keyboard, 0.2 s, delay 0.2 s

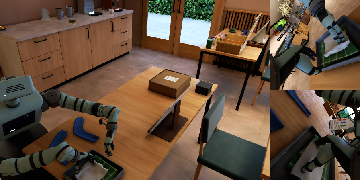R -243 926 787, 11 99 -8, 61 0 79, 81, tips 13 -9 103, 18 86 105, 4 88 106. L -108 863 836, 17 98 -12, 19 9 98, 33, tips 9 -18 104, 18 -67 105, 3 -60 105. Base. Camera 968, 1 50 87, 100 -2 0

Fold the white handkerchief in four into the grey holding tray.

R> d2 f3 w3 L> x1
